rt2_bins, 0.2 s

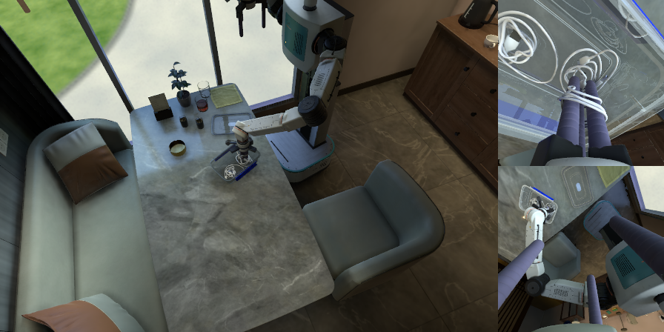R 427 37 1438, 0 0 -100, 0 -100 0, 116. L 607 233 793, 0 -1 -100, -50 -87 1, 12. Camera 1035 1133 2218, -25 -49 -84, -86 51 -5

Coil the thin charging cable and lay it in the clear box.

0 128 128 128 128 128 128 0 128 128 126 128 130 87 240
